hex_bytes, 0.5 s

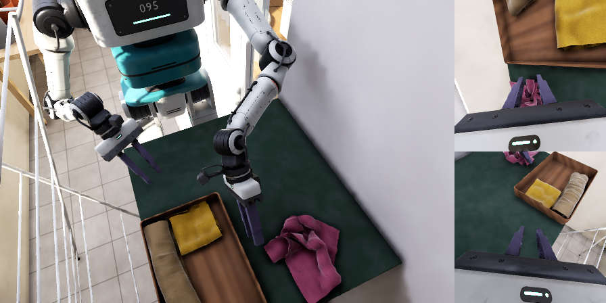R -247 715 421, 52 77 -36, -61 5 -79, 33. L 49 715 234, 23 77 -60, -35 64 68, 36. Base. Camera 784, -3 82 57, 100 3 0

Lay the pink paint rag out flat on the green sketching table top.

800800800800800800BE973384495591283983FB7F800800800
